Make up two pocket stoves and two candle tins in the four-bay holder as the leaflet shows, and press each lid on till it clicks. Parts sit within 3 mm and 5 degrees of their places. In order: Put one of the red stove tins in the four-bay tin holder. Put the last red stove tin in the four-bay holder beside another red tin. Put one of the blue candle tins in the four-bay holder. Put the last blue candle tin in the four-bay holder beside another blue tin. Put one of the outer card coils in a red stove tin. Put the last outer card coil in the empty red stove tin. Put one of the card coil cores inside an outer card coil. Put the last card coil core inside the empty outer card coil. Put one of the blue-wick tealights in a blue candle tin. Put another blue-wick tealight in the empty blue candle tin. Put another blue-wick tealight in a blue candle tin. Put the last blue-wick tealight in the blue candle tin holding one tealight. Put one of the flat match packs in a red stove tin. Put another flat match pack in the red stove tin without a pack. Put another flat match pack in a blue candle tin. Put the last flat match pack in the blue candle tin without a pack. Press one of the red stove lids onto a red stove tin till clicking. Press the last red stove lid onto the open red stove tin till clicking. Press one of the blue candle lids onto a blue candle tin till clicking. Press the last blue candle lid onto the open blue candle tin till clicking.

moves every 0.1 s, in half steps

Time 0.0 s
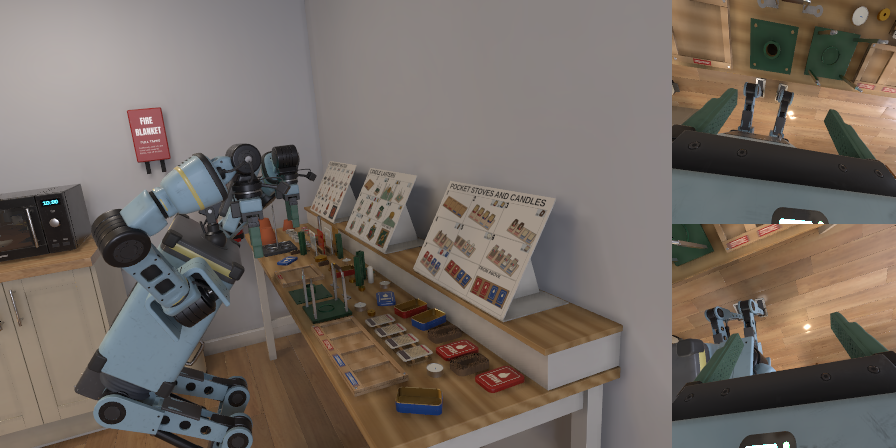C513 R445569501501600500525500403110e381548473 L458578599500600500525500403110e425559659

hold
R500498500 L500498500
R498490500e504496493 L498490500e498492500
R498482500e508490485 L498480500e496480499
R498474500e508482485 L498472500e494472499
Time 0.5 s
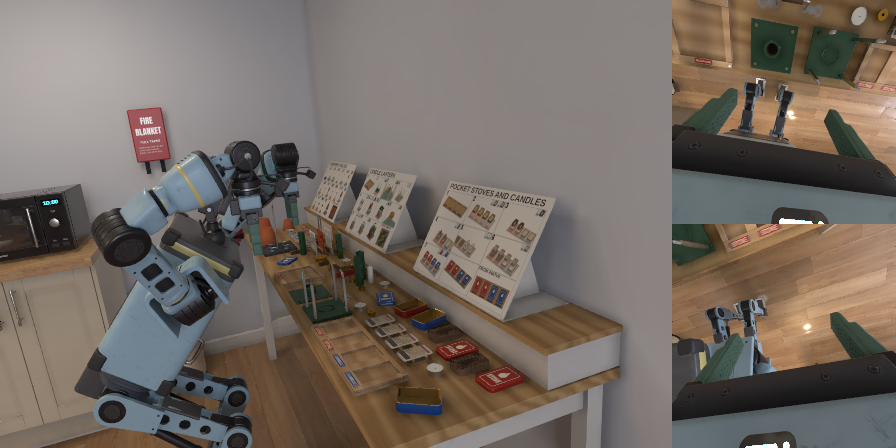C513 R445567501501600501525500403110e382547471 L457576599501600500525500403110e424557659

R498468500e507474489 L498468500e493466496
R500460500e504466491 L500460500e491460494
R500452500500500498500e506460493 L500452500e490456491
R500448500e505458495 L500450500500500498500e490454491
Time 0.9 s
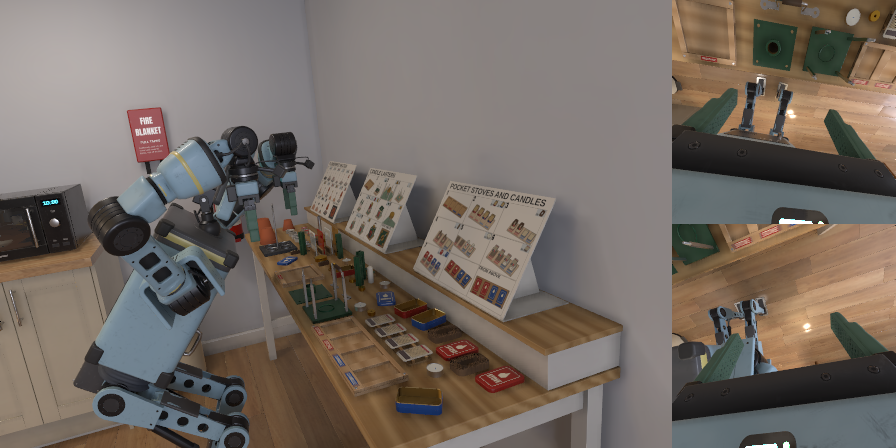C513 R444558501501600501525500403110e383539469 L457567599501600500525500403110e422549657

R500452500e505458497 L500452500e489456493
R500456500e504458499 L500454500e489456493
R500458500e502460499 L500458500e491458494
R500462500e503462497 L500462500e493460496
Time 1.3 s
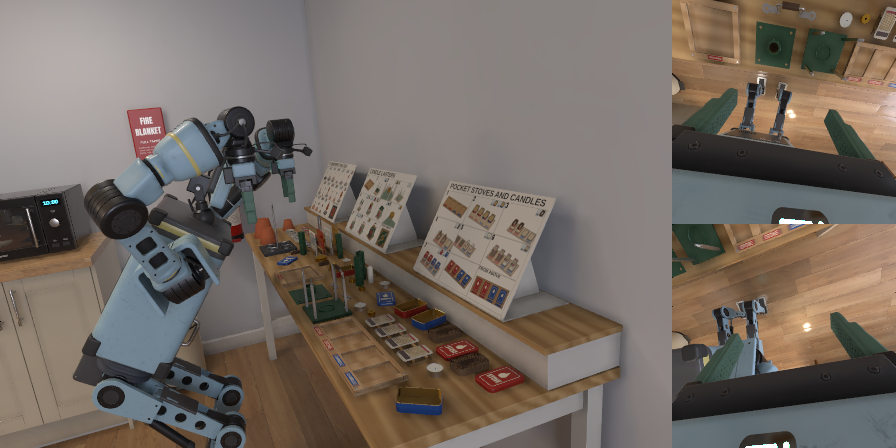C513 R444548501502600501525500403110e384531469 L457556598501600501525500403110e420539656

R500460500e503462497 L500460500e493460496
R500458500e502460499 L500458500e491458494
R500460500e500460498 L500458500e493458494
R500458500e500460498 L500458500e493458496
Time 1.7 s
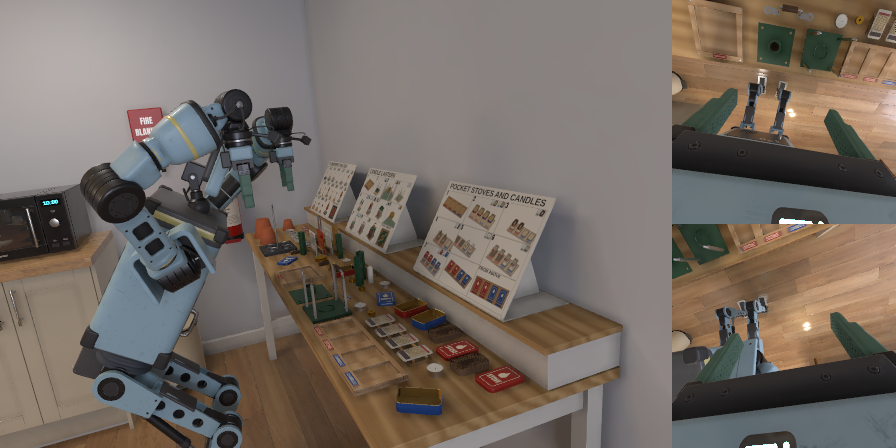C513 R444540501502600501525500403110e384522468 L457549598501600501525500403110e419530655

R500458500e500460498 L500458500e493458496
R500458500e500460500 L500458500e491458494
R500458500e500460500 L500458500e491458494
R500460500e500460498 L500458500e493460496
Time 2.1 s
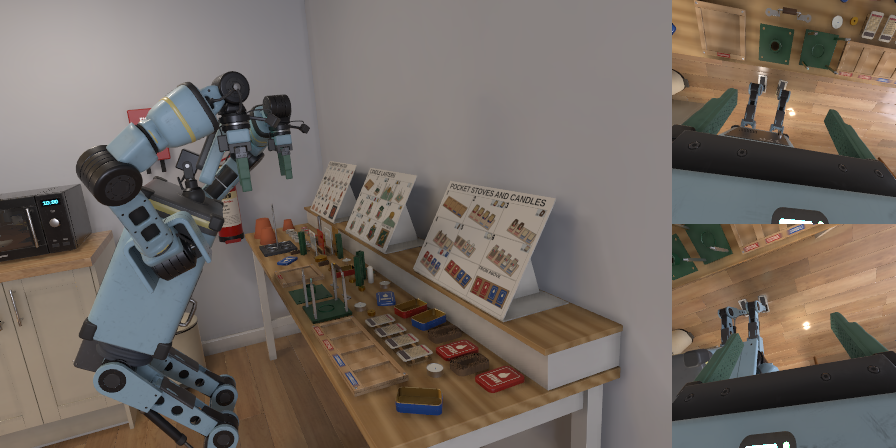C513 R444531501502600501525500403110e384513468 L457539599501600501525500403110e417521654

R500458500e500458498 L500456500e493458494
R500458500e499458498 L498458500e493456496
R498456500e497458497 L498458500e493456496
R498456500500500498500e497456497 L500456500e491456494
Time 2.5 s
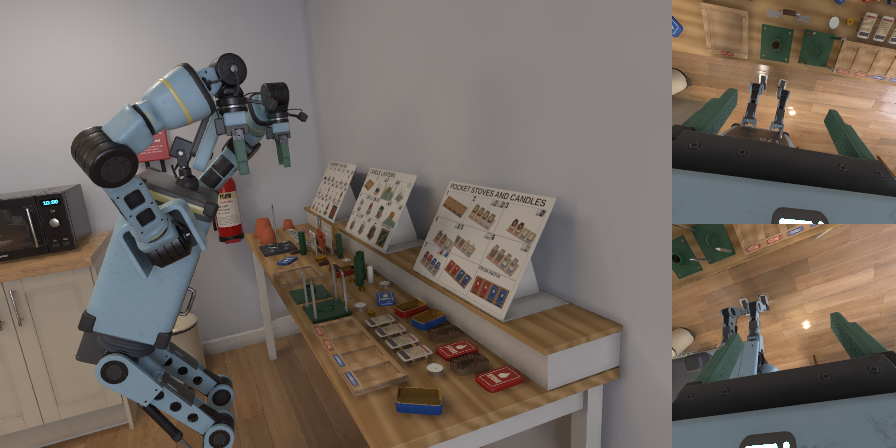C513 R444521501502600501525500403110e384504468 L457529598501600501525500403110e415512653

R498456500e497456497 L500454500e491456494
R500458500e499454498 L498456500500500498500e491456496
R500456500e498452500 L498454500e489456493
R498458500e496454499 L500458500e489458493
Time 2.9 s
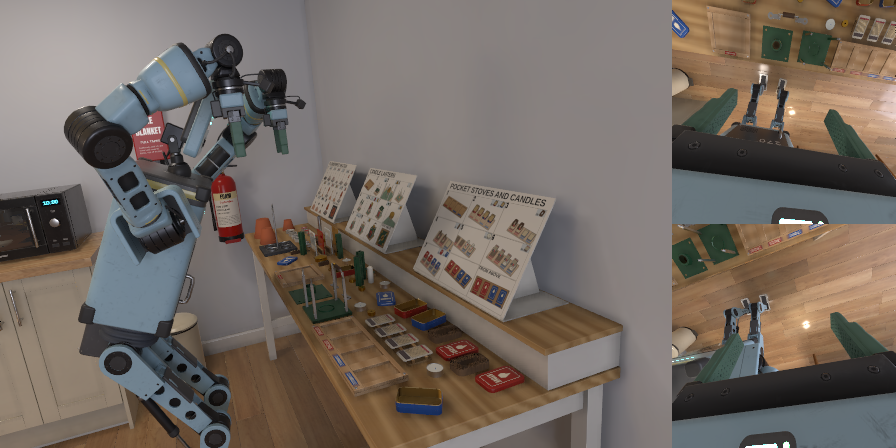C513 R444511501502600501525500403110e384494468 L456519598502600501525500403110e413502651

R498458500e494454499 L500458500e490460491
R500460500e497454497 L500460500e490460491
R500458500e497452497 L500460500e488458491
R500460500e494450499 L500460498e484460488
